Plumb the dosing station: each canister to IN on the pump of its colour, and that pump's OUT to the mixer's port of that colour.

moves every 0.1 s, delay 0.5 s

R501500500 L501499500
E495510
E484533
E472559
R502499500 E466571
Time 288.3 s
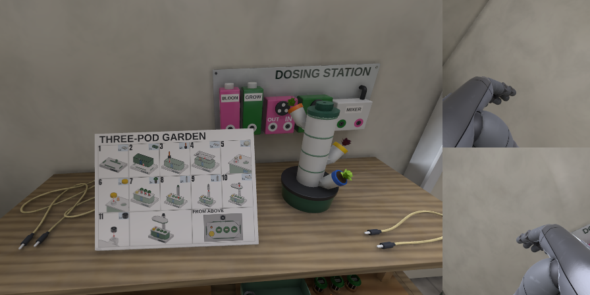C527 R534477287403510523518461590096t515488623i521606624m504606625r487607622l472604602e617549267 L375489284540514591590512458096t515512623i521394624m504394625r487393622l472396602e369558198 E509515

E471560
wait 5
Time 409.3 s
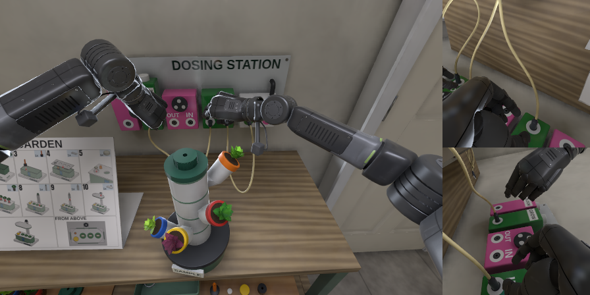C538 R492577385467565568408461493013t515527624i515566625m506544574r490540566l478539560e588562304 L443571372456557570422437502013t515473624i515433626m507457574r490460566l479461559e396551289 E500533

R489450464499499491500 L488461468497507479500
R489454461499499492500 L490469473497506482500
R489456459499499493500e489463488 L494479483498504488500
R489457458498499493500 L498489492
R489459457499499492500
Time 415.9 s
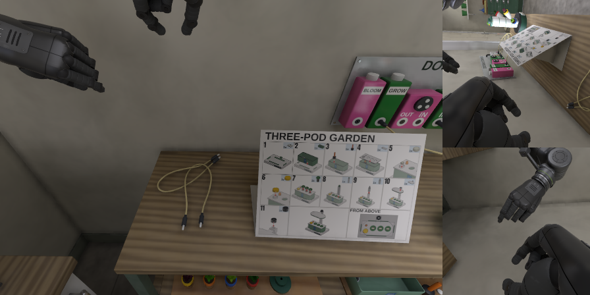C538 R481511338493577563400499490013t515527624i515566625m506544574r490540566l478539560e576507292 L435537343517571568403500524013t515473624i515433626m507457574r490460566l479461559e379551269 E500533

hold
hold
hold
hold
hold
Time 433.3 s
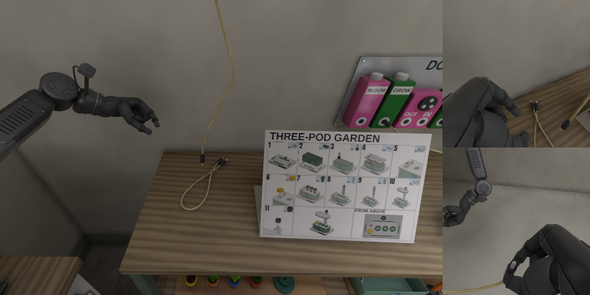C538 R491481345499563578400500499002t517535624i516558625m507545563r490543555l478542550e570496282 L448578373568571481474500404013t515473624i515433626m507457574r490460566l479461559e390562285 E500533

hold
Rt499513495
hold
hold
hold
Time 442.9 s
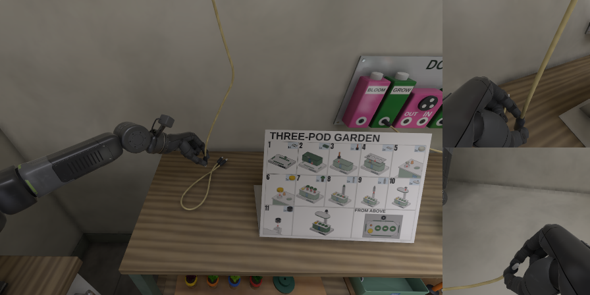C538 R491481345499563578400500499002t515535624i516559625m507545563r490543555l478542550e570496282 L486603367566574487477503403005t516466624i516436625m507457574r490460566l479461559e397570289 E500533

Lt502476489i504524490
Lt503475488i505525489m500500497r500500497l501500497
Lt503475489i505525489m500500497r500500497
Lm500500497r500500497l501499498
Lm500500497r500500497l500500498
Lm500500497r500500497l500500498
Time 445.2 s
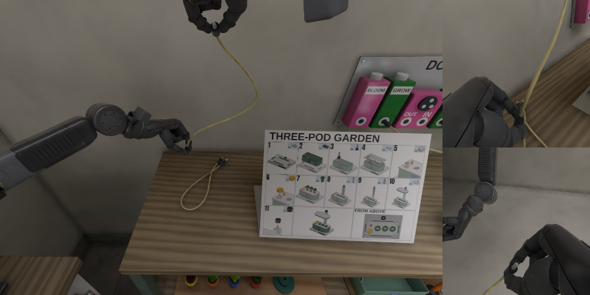C538 R498514340499562578400500499002t515535624i516558625m507545563r490543555l478542550e591505283 L471592365548588495458518411000t515462623i515439625m506455562r490458556l478458551e391564285 E500533

R502557490e507522510 L483480495514511511500
R499556490t503522491i503476489e503523513 L487481495513511511500
R496556491t503515495i502483493m500500499e498525517 L492481495513510511500
R493556491t502510497i500488496e494530521 L496479495514510511500
R490556490e489534524 L500479495514511512500
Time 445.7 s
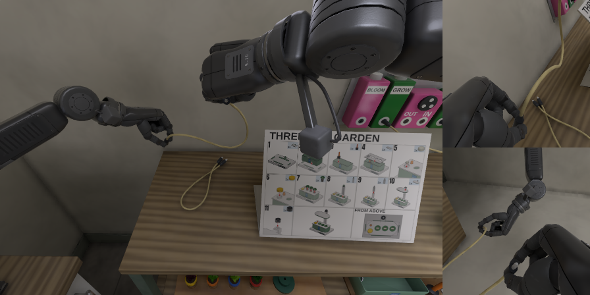C538 R503545335499562578400500499001t516536624i517558625m507545563r490543555l478542550e604517284 L457582364528595511436527428000t515462623i515439625m506455562r490458556l478458551e385560279 E500533

R486556489e484537526 L504479495513511512500
R483554490i502488496e480537525 L510478494513511511500
R481553490e476539524 L515478494514511511500
R480553490e475543522 L521478494514511511500
R480552491e474546518 L525476494514511511500
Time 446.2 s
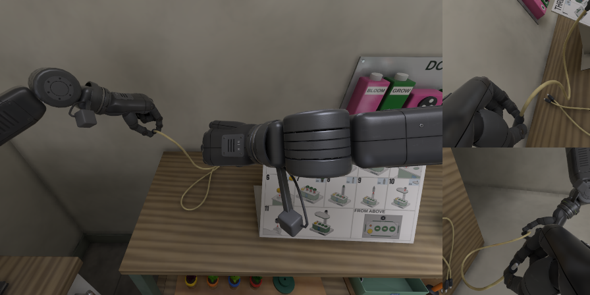C537 R500574331499562578400500499002t516534624i516558625m507545562r490543555l478542550e602531293 L452573362512595530419527448000t515462623i516439625m506455562r490458556l478458551e383556277 E500533

R480554491e474547515 L528478493513510511500
R480553491e473546511 L529476494513510511500
R480552491e474546507 L528478494513510511500
R481548492e476542504 L525479494513510510500
R483541494e479535501 L522482494511509509500
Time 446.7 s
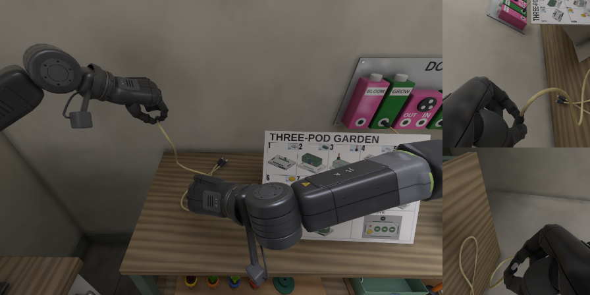C537 R491602327499562578400500499002t516534624i516558625m507545562r490543555l478542550e590551304 L459563361501587549406519470000t515462623i516439625m506455562r490458556l478458551e386551280 E500533

R485532496e483526500 L518486496508507507500
R489522499e487519498 L514488497506505505500
R492516500e491513499 L511491497505504504500
R495510499e494508499 L508493497504503503500
Re497504500
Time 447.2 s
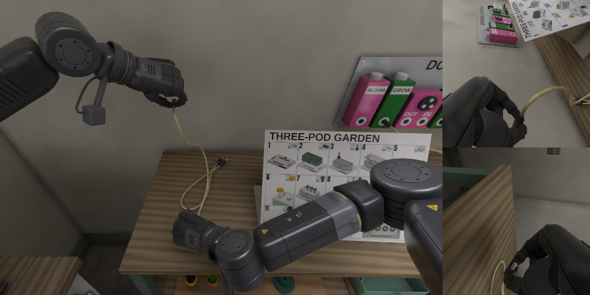C538 R481626322499562578400500499002t516534624i516558625m507545562r490543555l478542550e577572307 L472552359496574567401505489000t515462623i516439625m506455562r490458556l478458551e392545285 E500533

hold
hold
hold
hold
hold
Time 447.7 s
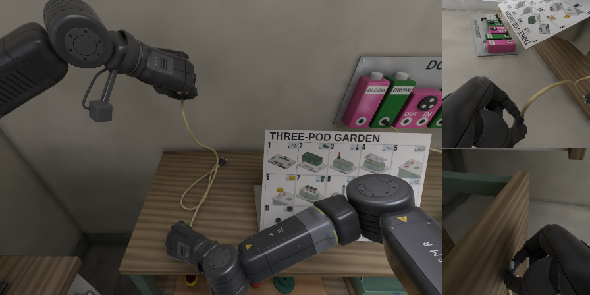C538 R477634322499562578400500499002t516534624i516558625m507545562r490543555l478542550e573578307 L476548359496568573400499496000t515462623i516439625m506455562r490458556l478458551e395542287 E500533

R501499500
L502499499
hold
R501500500
hold
hold
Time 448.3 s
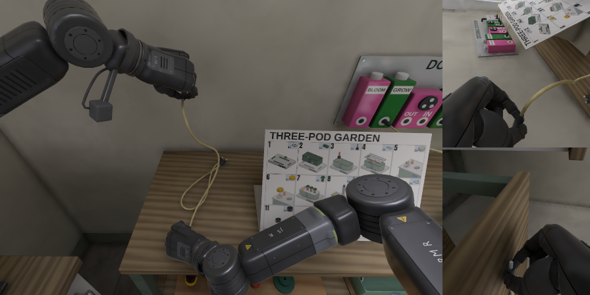C538 R477634322499562578400500499002t516534624i516558625m507545562r490543555l478542550e573578307 L476548359496569573400499495000t515462623i516439625m506455562r490458556l478458551e395542287 E500533

hold
hold
hold
hold
hold
Rt500508498i501491497
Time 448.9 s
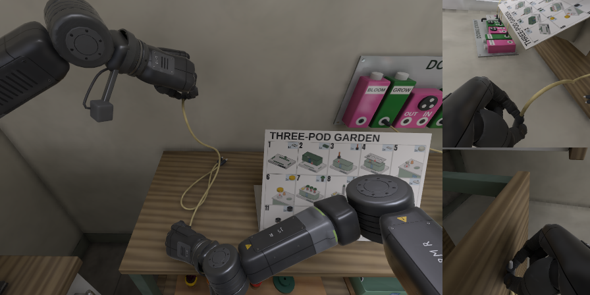C538 R477634322499562578400500499002t516534624i516558625m507545562r490543555l478542550e573578307 L477548359496569573400499495000t515462623i516439625m506455562r490458556l478458551e395542287 E500533

R500499500t500503499i500497499
R500499500501500501500t500499500i500501500
Rt500499500
Rt500498500i500502500
Rt500498500i500502500 Lt503477490i505526488r500499500
Rt500494500i499506500m500500502r500499501l500499501
Rt499493500i499508500m500500504r500499502l501497503
Rm500497506r500498506l500499504
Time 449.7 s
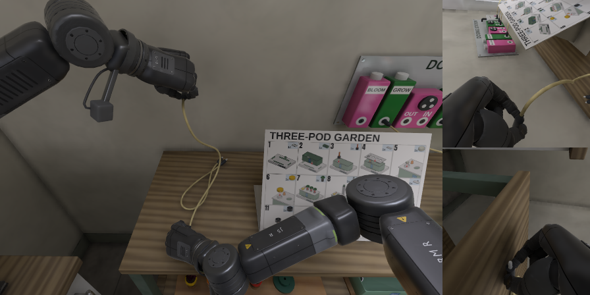C538 R477634323499562579400500499004t516533624i516559625m507545562r490543555l478542550e573578307 L477548359496569573400499495000t515462623i516439625m506455562r490458556l478458551e395542287 E500533

Ri500504500m500500506r500499504l501499506
Rm500500503r500498507l501499505
Rm500500502r500499505l500500503
Rm499500502r500499504l500500502
Rr500500502l500500502
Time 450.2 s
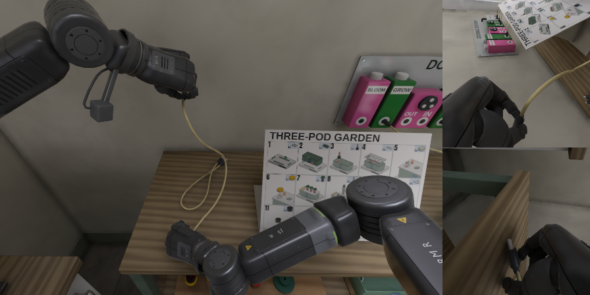C538 R477634323499562579400499499014t515526624i515567625m507545565r490542557l478540552e573579306 L477548359496569573400499495000t516462623i516439625m506455562r490457556l478458551e395542287 E500533

R501498498m500500502 L501497498
R501490491m500500502 L501486498501500500500
R502481485499501501500m500500502 L500472498
R505476486495505506500m500500502e505493500 L500458498502500499500
R509477494491510511500m500500502 L499449498503499499500
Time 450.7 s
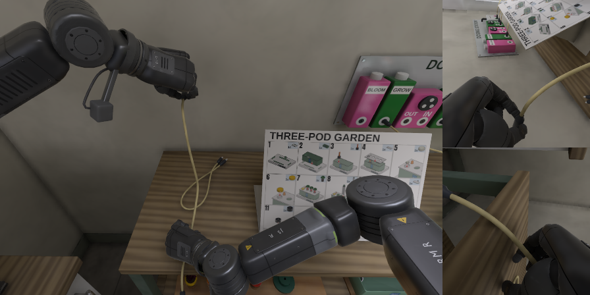C538 R477634323499562579400499499017t515525624i515569625m506543570r490540565l478540558e573579306 L477548359496569573400499495000t516462623i516439625m506455562r490457556l478458551e395542287 E500533

R511480502488514515500m500500502 L499443498503499499500
R512484506486514516500 L500441498503499499500e515471500
R512486509486515517500 L499440498503499499500e516471499
R512486509486515517500 L499443497503499499500e517471498
R512486509487515517500 L500452498502500499500e516476498
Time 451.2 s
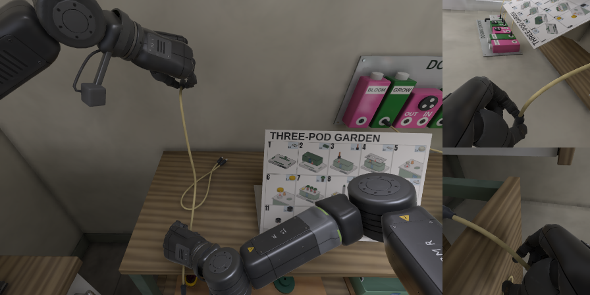C538 R477629318499563577400497501017t515525624i515569625m506543572r490540566l478539559e574577307 L476539359496568574400500496000t516462623i516439625m506455562r490457556l478458551e396539287 E500533

R513486509487515517500l501500500 L500461498502500499500
R513487509487515517500 L499469499502499499500
R513487509486515517500 L499474498t502481491i503516493
R513486509486515517500 L500475498
R512486509487514517500e514504491 L500477498501500500500t499503503i499495504m500502512r500503510l501503508
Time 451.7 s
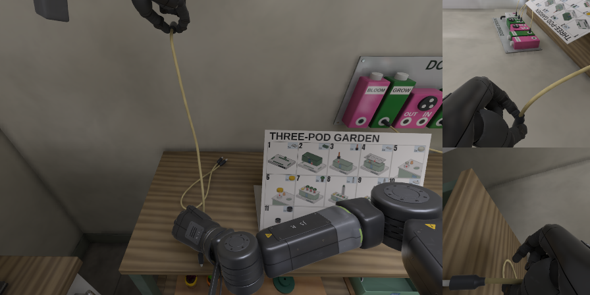C538 R482621321497579561408474528017t515525624i515569625m506543574r490540566l478539559e583580303 L475511359496564577400502494000t516462623i516439625m506455562r490457556l478458551e403525288 E500533

R512486509487515517500e513503492 L500485499t499503503i499496503
R513487509487515516500 L500494499t499501502i500499502
R513487508486515516500 Li500504500
R511490507489512513500 Li501505500
Li501505500
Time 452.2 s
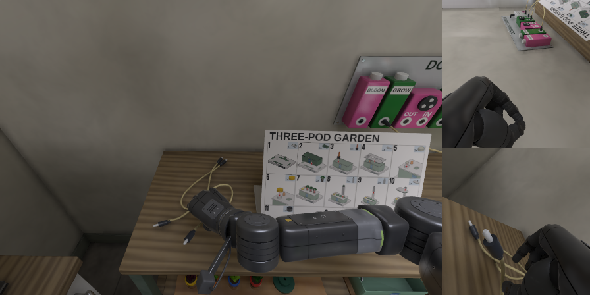C538 R489615326484590540431461561017t515524624i515569625m506543574r490540566l479539559e593585298 L475494358497562578400503493000t516456622i517446623m506455562r490457556l478459551e411516287 E500533

R501498500 Lt501487495i502512495m500500499r500499499l500499499
Lt502476490i504522489m500500497r500500497l501499498
R503497499499501501500t500501500i500498500 L501501497499498500500i504521489r500500498l501500498
R511491498496504503500t501509498i501490498m500500499r500500499l500500499 L503505494497493501500t502490495i502510495m500500499l501500499
R520484497492508506500t500501500i500499500m500501500r500500501l500499500 L507509489495487502500t502509500i500493500m500500502r500500501l500500501
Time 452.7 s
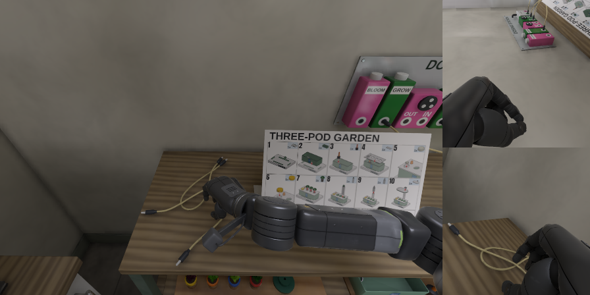C538 R493610330468591525458462582017t515524624i515569625m506543574r490540566l479539559e598586294 L475492358497562578400503493000t515458625i516446626m506457574r490460566l479461559e411515287 E500533

R527477496490511509500t501511498i501490498m500500499r500500499l500500499 L511514484493482503500t501518500i499485500r500500502l500500502
R532474497488513510500t499497501i499503501m500500501r500500501l500500501 L513518482491478503500m500500502
R535471497486514511500t500504499i500495499m499500500r500500499l500501500 L513520481489476503500i498490501
R536470496485514512500t499495501i499505501m500500501r500500501l500500501e527480484 L512522482489476503500
R536470496485515512500e527479482 L511526482489476504500
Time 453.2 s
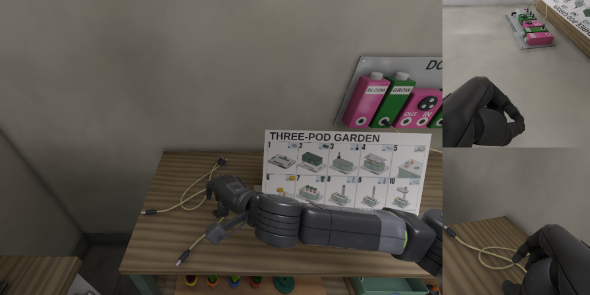C538 R495608330467591524460464584014t515526624i515567625m506543574r490540566l479539559e600586293 L475493358494563577401503490000t514456624i516447625m506457571r490460564l479461557e411515286 E500533

R536471496486515511500 L509532484489475503500
R535471496486515511500 L507541486490475502500e517495503
R535471496485514511500 L505551488491476502500t500499500e513502506
R533472496486513511500 L503556491493478501500e508508509
R531473496487513510500 L500559493494480500500e505513512
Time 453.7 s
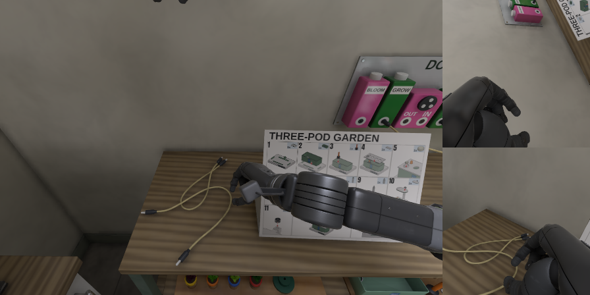C538 R510596328456589513485479597007t515531623i516562625m506543574r490540566l479539559e611580287 L479503349466573559411494456014t515473624i515432626m506457574r490460566l479461559e417508285 E500533

R525478496489511508500 L499560496496482500500
R518483497492508506500 L498560497497484500500
R508491498496504503500 L497560498498486500500t500500501
L496560499499487499500e501522514
L495559500499487499500e503521513
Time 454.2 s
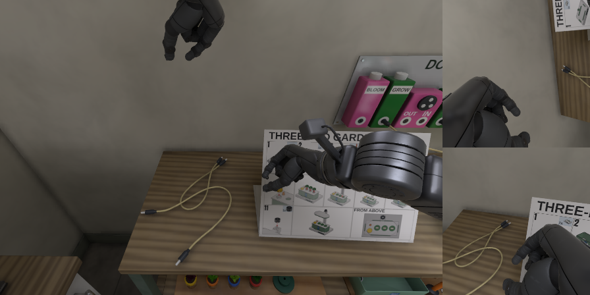C538 R529580327440580504514506599012t515527624i515566625m506543574r490540566l479539560e624569275 L482528342444579525439481423014t515473624i515432626m506457574r490460566l479461559e424509288 E500533

R499499499 L493559500500486499500e503521512
L491559499500487500500
L489559499501487501500
L485559500502487501500
L481557501503487502500
